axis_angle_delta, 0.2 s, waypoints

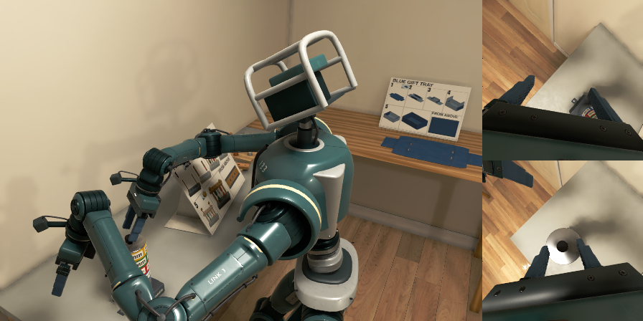R 461 173 240, 33 33 -89, 70 -72 -1, 53. L 521 355 242, 41 11 -91, 26 -97 0, 104. Base. Camera -56 918 898, 24 -86 -46, -96 -26 0

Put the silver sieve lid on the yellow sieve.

right position: -1.4 -6.1 4.2; rotation: 0.69 -0.53 0.50 0.3; gripper: 8.0
left position: 0.0 -0.1 0.0; rotation: 0.49 -0.20 -0.85 0.8
base: 0.0 0.0 0.0
